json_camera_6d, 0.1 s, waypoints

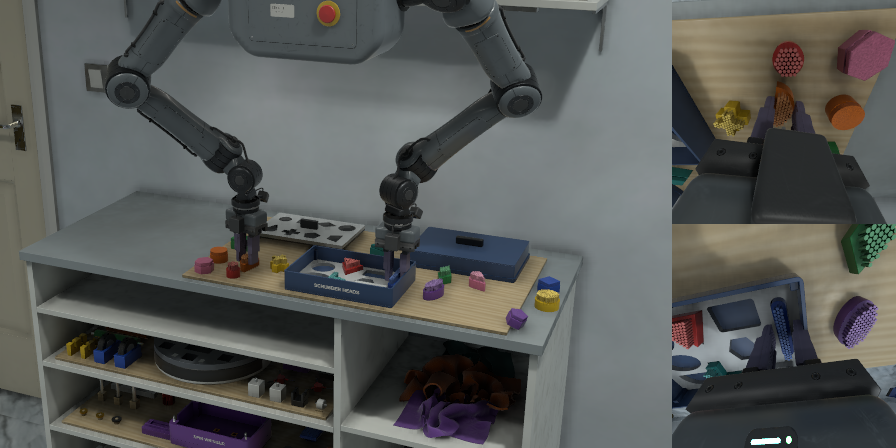R 142 121 2254, 0 94 34, 92 13 -36, 27. L -218 81 2366, -1 94 34, -82 -20 54, 28. Base. Camera 928, 1 -94 -34
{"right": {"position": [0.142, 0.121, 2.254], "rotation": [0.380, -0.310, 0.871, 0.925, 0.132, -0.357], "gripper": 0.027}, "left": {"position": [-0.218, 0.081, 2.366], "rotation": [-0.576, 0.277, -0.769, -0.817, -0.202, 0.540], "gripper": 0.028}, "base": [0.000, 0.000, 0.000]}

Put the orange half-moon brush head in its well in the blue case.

{"right": {"position": [0.142, 0.121, 2.254], "rotation": [0.383, -0.310, 0.870, 0.924, 0.133, -0.359], "gripper": 0.025}, "left": {"position": [-0.219, 0.081, 2.365], "rotation": [-0.572, 0.282, -0.771, -0.821, -0.202, 0.535], "gripper": 0.000}, "base": [0.000, 0.000, 0.000]}
